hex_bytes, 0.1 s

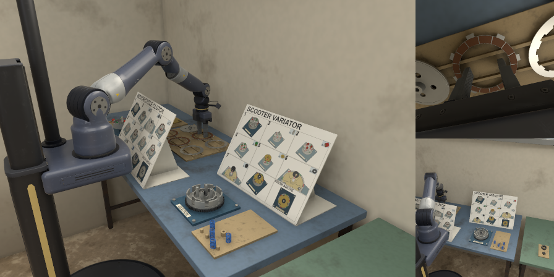R -41 611 1614, -1 100 0, 53 0 -85, 46. Base. Camera 639, -1 37 93, 100 2 0

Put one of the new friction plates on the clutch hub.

7F67FC80C7FB8168015FF800800800
